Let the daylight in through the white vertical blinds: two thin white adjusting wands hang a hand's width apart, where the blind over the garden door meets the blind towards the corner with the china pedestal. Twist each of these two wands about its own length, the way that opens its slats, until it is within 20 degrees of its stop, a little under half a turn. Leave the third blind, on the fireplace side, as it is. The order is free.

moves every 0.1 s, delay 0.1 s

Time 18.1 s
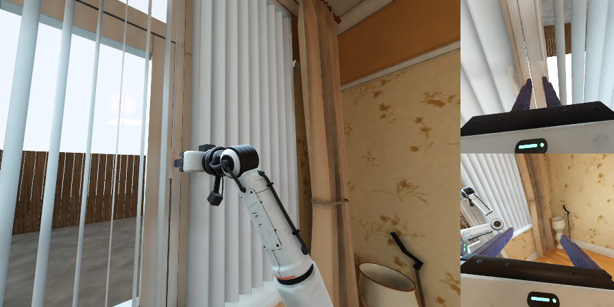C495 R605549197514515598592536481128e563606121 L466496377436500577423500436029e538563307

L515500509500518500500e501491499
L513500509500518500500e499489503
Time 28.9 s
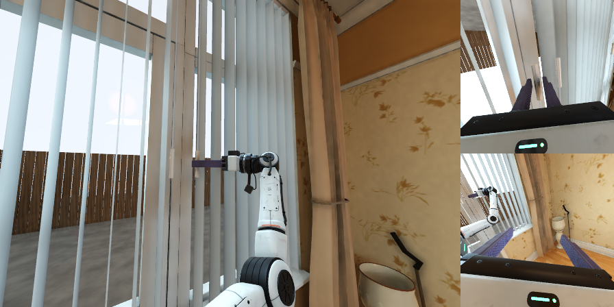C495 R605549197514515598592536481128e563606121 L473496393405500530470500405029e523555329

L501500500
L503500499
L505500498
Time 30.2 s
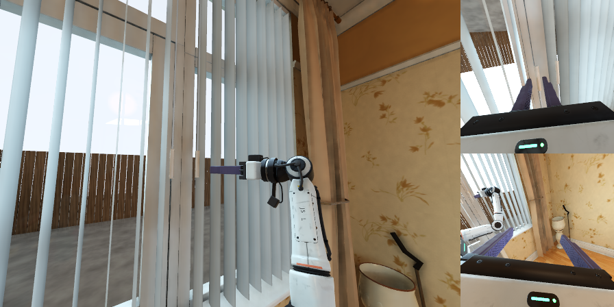C495 R605549197514515598592536481128e562606121 L493502380418500557443501418029e537569307

hold
hold
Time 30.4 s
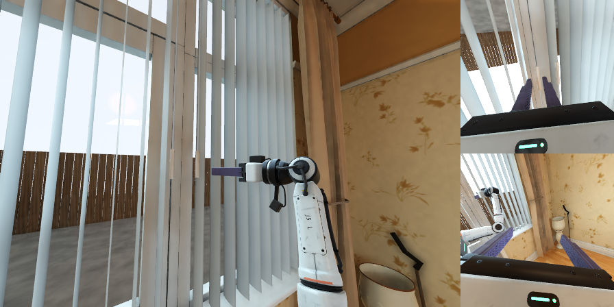C495 R605549197514515598592536481128e563606121 L494502379419500559441501419029e537569307

hold
hold
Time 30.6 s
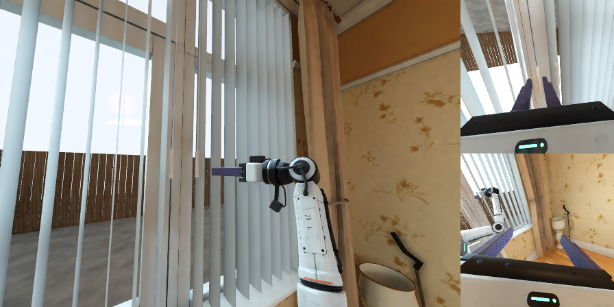C495 R605549197514515598592536481128e563606121 L494502379419500558442501419029e537569307

hold
hold
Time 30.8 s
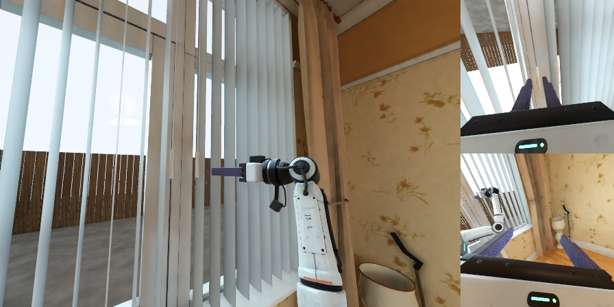C495 R605549197514515598592536481128e563606121 L494502379419500558442501419029e537569307

hold
hold
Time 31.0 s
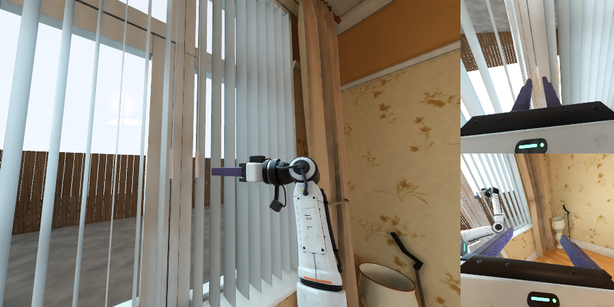C495 R605549197514515598592536481128e563606121 L494502379419500558442501419029e537569307

hold
hold
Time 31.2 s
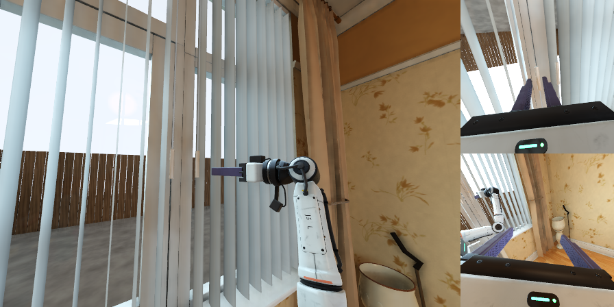C495 R605549197514515598592536481128e563606121 L494502379419500558442501419029e537569307

done
